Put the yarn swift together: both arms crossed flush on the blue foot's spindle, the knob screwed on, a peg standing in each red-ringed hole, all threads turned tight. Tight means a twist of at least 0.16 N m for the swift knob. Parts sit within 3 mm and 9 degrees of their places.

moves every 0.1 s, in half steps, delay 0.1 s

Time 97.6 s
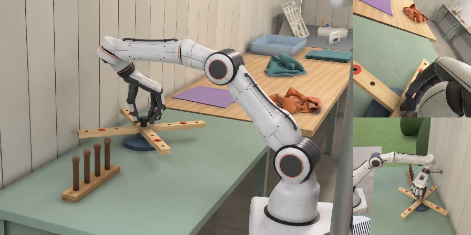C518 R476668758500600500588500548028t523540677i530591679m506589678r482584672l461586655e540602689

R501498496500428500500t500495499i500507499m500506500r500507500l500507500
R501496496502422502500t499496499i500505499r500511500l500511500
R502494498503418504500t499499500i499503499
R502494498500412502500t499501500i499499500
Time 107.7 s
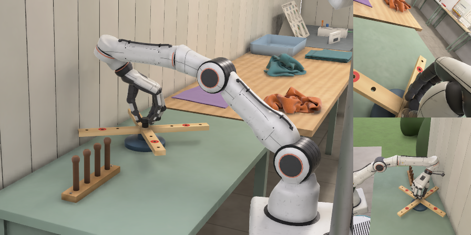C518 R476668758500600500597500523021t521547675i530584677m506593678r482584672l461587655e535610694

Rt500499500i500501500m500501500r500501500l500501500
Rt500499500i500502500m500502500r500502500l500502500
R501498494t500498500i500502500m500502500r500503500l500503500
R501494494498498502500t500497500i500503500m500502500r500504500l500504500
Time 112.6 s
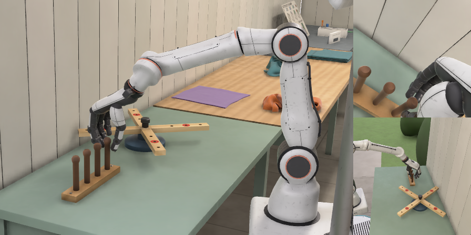C518 R451668685500600500409500541027t522542677i530591678m505591678r482591673l461594655e582577661

Rt500504500i500495500m500495500r500495500l500495500
Rt500504500i500495500m500495500r500495500l500495500
Rt499504500i500494500m500495500r500495500l500495500
Rt499505500i500494500m500495500r500495500l500495500
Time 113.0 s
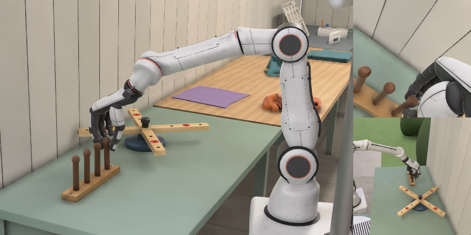C518 R451668685500600500409500541016t522547677i530584678m505585678r482585673l460587655e582577661

Rt500499500i500499500m500495500r500495500l500495500
Ri500500499m500495500r500495500l501495500
Rt501500499m500495500r500495500l501495500
Rt500503499i500497499m500498500r500496500
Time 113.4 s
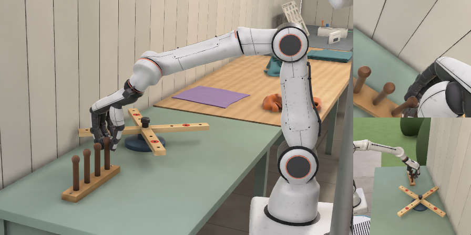C518 R451668685500600500409500541012t521547677i530582679m505579678r482579673l460582655e582577661

Rt500509498i500495499m500500499
Rt501513497i500492498m500500499l500499500
Rt502517495i499490497m500498498
Rt502515496
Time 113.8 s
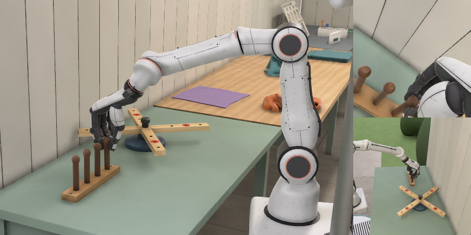C518 R451668685500600500409500541008t521549676i530582679m505576677r482574673l461577655e582577661

R502488500i499488496r500499500l500499500
R502468500i499487496
R503448506
R506438517t503512496
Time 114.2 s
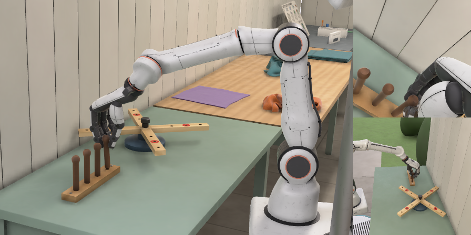C518 R451666684500600500409500541006t520551676i530583679m505574676r482574673l461577655e583577661

R510438543
R515446577500500502500
R517458605
R521462618
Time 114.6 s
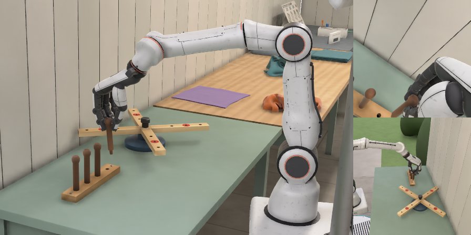C518 R452654691500600500409500541006t520551676i530583679m505574676r482573673l461576655e585577661

R521466622500500502500
R521470622
R521476622502500502500
R521480622t504512496
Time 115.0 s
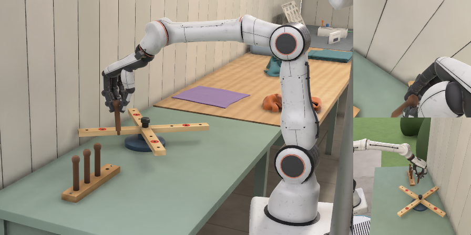C518 R456646716498600499409499541006t520551676i530583679m505574676r482573673l461576655e583577665

R522480624
R522484624502502502500
R522488624
R524490624502500502500
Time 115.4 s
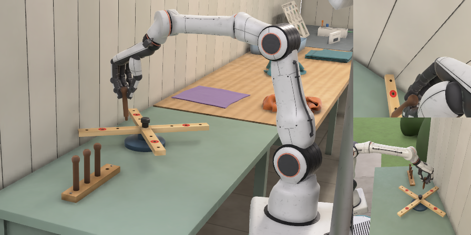C518 R461642747498600499409498541006t520551676i530583679m505574676r482573673l461576655e576579674

R521494622
R521500622503500504500
R521506618
R518510602
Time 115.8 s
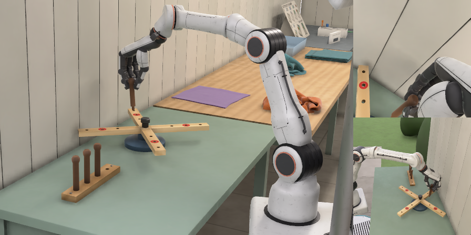C518 R465641774497600500408497540006t520551676i530583679m505574676r482573673l461576655e569586689

R515516581504502501500
R510522553t504512497i499486495
R506518525
R503508508
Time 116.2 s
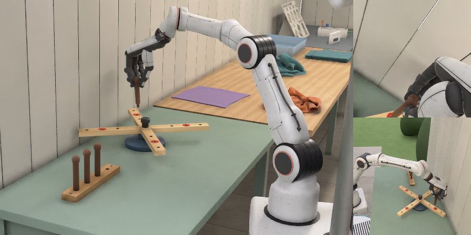C518 R468645792496600500409496541006t520551676i530583679m505574676r482573673l461576655e565593700

hold
hold
hold
hold
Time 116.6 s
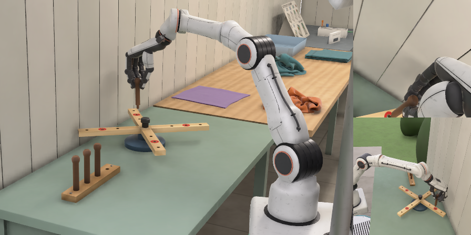C518 R468646794496600501409495541006t521551676i530583679m505574676r482573673l461576655e565593701

hold
R501496496
hold
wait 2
R498508498
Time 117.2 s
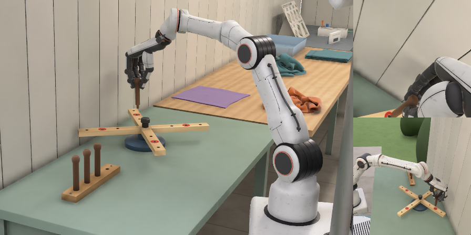C518 R468646793496600501409495541006t521551676i530583679m505574676r482573673l461576655e565593701

R494518499
R496522499
R498516498
R502508498
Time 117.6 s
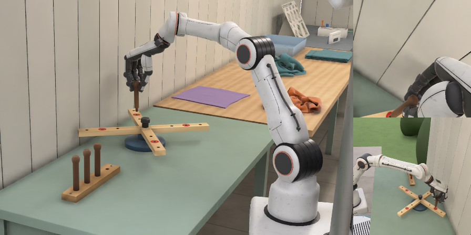C518 R467649793496600501409496541006t521551676i530583679m505574676r482573673l461576655e564593701

R502502498
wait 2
R502496498
hold
R502496498t505512497i499486495
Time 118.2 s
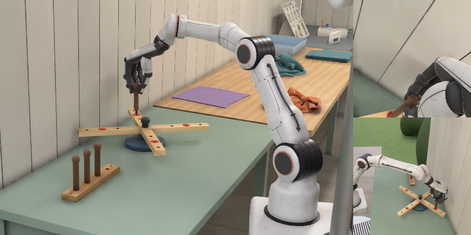C518 R467651793496600501409495541006t521551676i530583679m505574676r482573673l461576655e564593701

hold
R502496498
hold
hold
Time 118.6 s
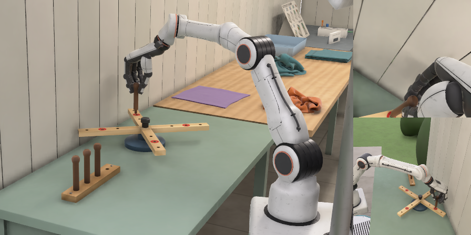C518 R467651793496600501409495541007t522550677i530582679m505574676r482573673l461576655e564593701

R504498501
R506498503
R506498501
hold
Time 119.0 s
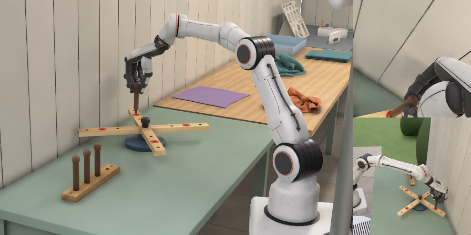C518 R467651794496600501409495541007t522550677i530582679m505574676r482573673l461576655e564593701

hold
hold
R504504497
R504512497
R502516498
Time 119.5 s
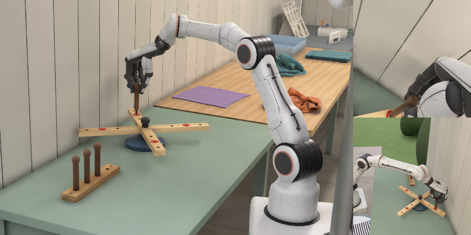C518 R468651794496600501409495541007t522550677i530582679m505574676r482573673l461576655e565593701

R502514498t502513496
R502514498
R502510498
R502506498
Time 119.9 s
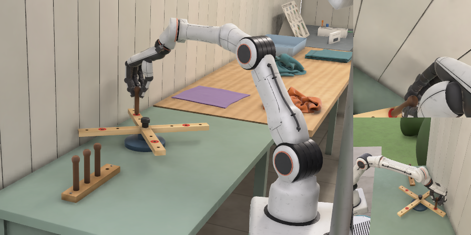C518 R468655794496600501409495541007t521550676i530582679m505574676r482573673l461576655e565593701

R502500498
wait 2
Rt502506498i500493498
Rt501500500i500499500
Rt500499500i500501500m500501500r500501500l500501500
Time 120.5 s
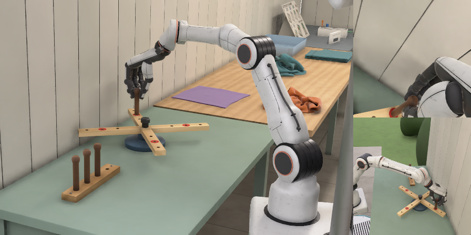C518 R468656794496600501409495541007t521550676i530582679m505574676r482573673l461576655e565593701

Rt500499500i500502500m500502500r500502500l500502500
Rt500498500i500502500m500503500r500503500l500503500
R502494498t500498500i500503500m500504500r500504500l500504500
R502476498t500493500i500507499m500512501r500513500l501509500
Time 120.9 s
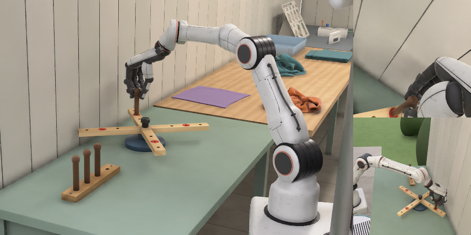C518 R468656794496600501409495541011t521548677i530585679m505575676r482575673l461577655e565593701

R502456498t500491500i500509499m500514501r501512499l498516500
R504438497t500493500m500513502r501510499l500514500
R503432492m500508501r500509500l500510500
R495436466l501505500
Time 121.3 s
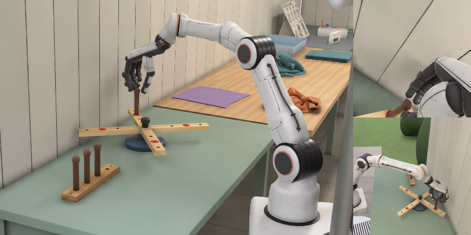C518 R468648794495600502409495541031t521539677i530593678m505590677r483588672l460593655e565593701

R489446433
R482462402
R482476383500500498500
R478486376
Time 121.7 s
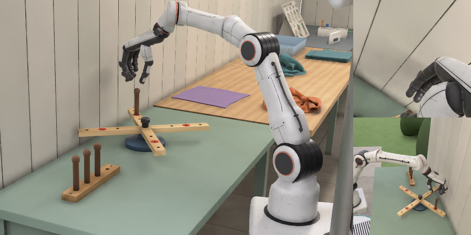C518 R466637782495600502409495541034t521538677i530594678m505594678r482594672l461598655e567588693

R478490374498500498500
R478496376
R479500378498498498500
R478504376
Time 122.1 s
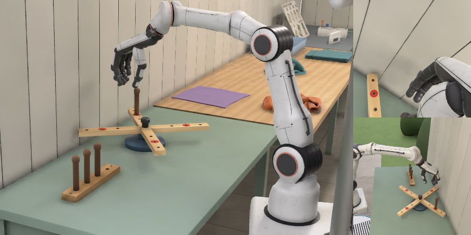C518 R461635755496600501409496542035t521538677i530594678m505594678r482595672l461598655e574581678

R478506376498500498500
R479508378497500496500
R478510376
R479514378
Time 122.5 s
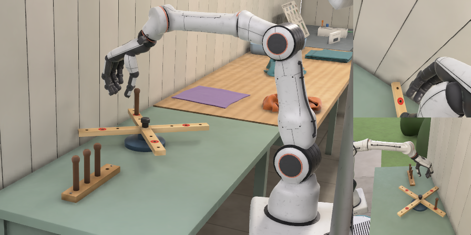C518 R456637728498600501409497541035t521538677i530594678m505594678r482595672l461598655e580578668

R479516378
R479520382498498498500
R479524382
R480528384
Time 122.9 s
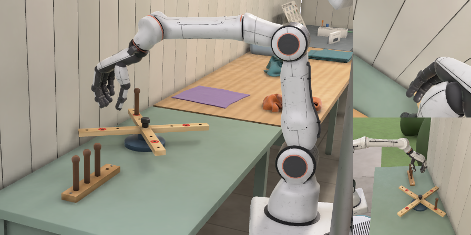C518 R451640705498600501409498541035t521538677i530594678m505594678r482595672l461598655e583577662

R480532384498500498500
R482536398
R484542415
R491548451
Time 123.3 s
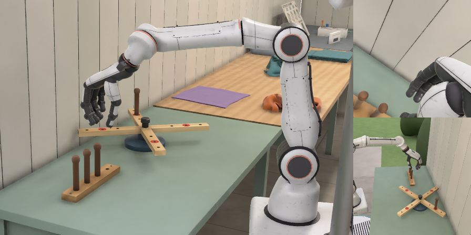C518 R446648677500600501409499541035t521538677i530594678m505594678r482595672l461598655e582577660

R497554480
R502556498
R502552502
R503546504
